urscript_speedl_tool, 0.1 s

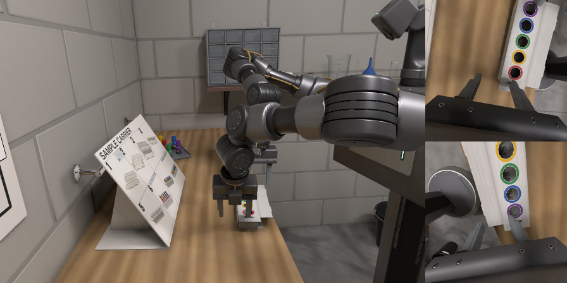R 141 424 857, 0 100 0, -100 0 4, 52. L 48 425 675, 2 95 31, 100 0 -5, 63. Camera 483, -1 31 95, 100 3 0

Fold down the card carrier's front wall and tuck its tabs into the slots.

speedl(in_tool([0.032, 0.079, 0.012, 0.00, 0.00, 0.00]), a=5) # right
rq_move(41) # right
speedl(in_tool([-0.005, 0.001, 0.015, 0.00, 0.00, 0.00]), a=5) # left
rq_move(110) # left
